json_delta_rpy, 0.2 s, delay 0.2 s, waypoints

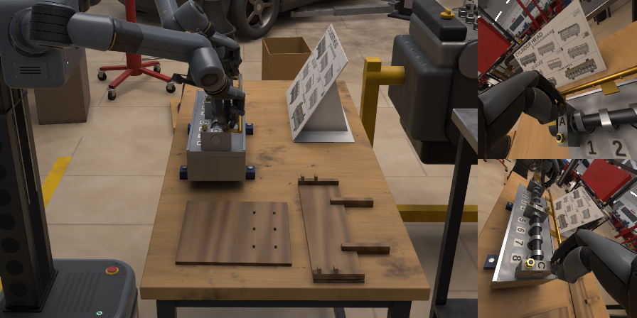R 577 -271 187, 3 5 -100, 49 87 6, 3, tips 16 38 122, 24 57 124, 6 58 123, -13 40 62. L 576 145 188, 6 3 -100, -93 -35 -6, 4, tips 17 -37 122, 24 -58 125, 6 -57 124, -13 -41 63. Base. Camera 618 -1826 865, 0 89 -45, 100 1 0

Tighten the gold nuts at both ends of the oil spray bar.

{"right": {"position": {"x": 0.6, "y": -0.4, "z": 0.3}, "rotation": {"roll": 0.2, "pitch": -0.2, "yaw": -23.4}, "grip": 0.00, "thumb": {"thumb_x": 2.8, "thumb_y": 14.9, "thumb_z": -4.9}, "index": {"index_x": -1.0, "index_y": -10.3, "index_z": -3.1}, "middle": {"middle_x": 0.0, "middle_y": -8.1, "middle_z": -3.0}, "ring": {"ring_x": 0.0, "ring_y": 0.0, "ring_z": -4.0}}, "left": {"position": {"x": -1.4, "y": 1.6, "z": 0.6}, "rotation": {"roll": -0.4, "pitch": -0.4, "yaw": -44.7}, "grip": 0.00, "thumb": {"thumb_x": 1.0, "thumb_y": -14.0, "thumb_z": -5.0}, "index": {"index_x": -1.0, "index_y": 11.0, "index_z": -4.0}, "middle": {"middle_x": 0.0, "middle_y": 9.0, "middle_z": -4.0}, "ring": {"ring_x": 0.0, "ring_y": 0.0, "ring_z": -4.0}}}
